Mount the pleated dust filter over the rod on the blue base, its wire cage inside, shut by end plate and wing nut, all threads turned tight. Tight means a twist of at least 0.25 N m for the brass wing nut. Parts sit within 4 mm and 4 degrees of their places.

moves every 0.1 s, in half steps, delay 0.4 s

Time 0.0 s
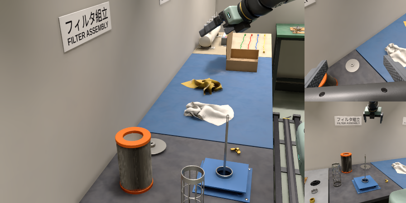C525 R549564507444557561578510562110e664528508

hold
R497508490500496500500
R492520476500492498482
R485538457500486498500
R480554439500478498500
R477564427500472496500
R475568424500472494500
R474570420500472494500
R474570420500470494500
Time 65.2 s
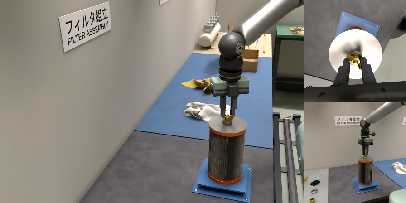C525 R558627479501600501599499510021e633532514

R504450502
R510436501
R518434505
R525440506
R523456506
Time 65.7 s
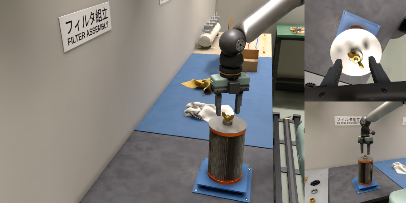C525 R558622479500600500599500513052e637531513

R516470505
R508486501
hold
hold
R500500500
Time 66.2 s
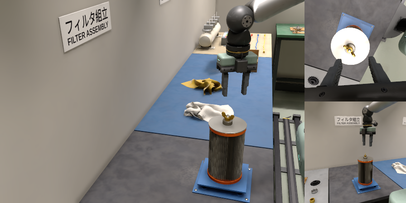C525 R563607480499600500599501513052e648529506

hold
hold
hold
hold
hold
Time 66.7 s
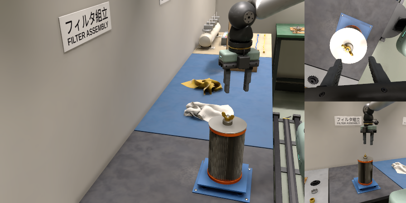C525 R564605480500600500599500513052e649529504

hold
hold
hold
hold
hold
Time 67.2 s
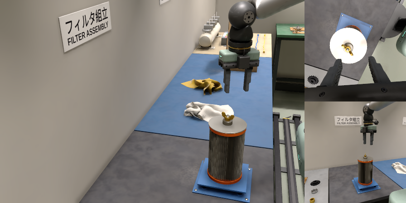C525 R564605480500600500599500513052e649529504

done
